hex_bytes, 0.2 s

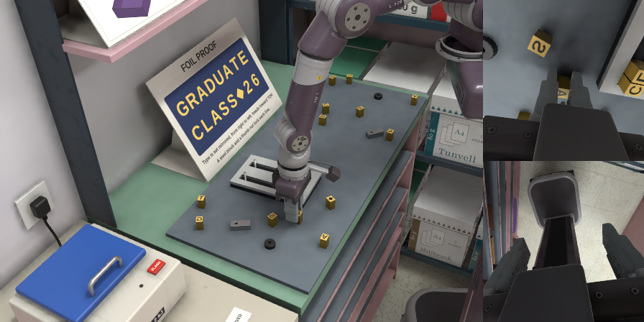R 751 630 1215, 0 100 0, 99 0 -12, 94. L 61 887 933, 0 100 0, 44 0 90, 17. Base. Camera 1783, -4 61 79, 100 7 0

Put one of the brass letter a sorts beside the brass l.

8008008008008008000007FE800769800800800FF8800800800
